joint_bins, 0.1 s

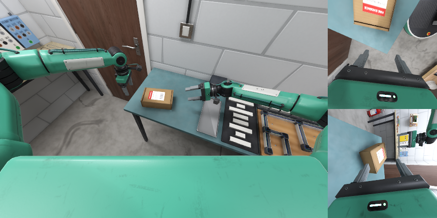R joints 71 58 -97 100 -21 35 -8, 572 -153 165, 11 93 -34, 4 34 94, 80. L joints 95 41 -107 96 92 -76 -42, 616 218 173, 0 0 -100, -99 11 0, 79. Torso joints 732. Base. Head 0 56. Camera 127 -1 671, 56 0 -83, 0 -100 0

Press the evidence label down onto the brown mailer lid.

done
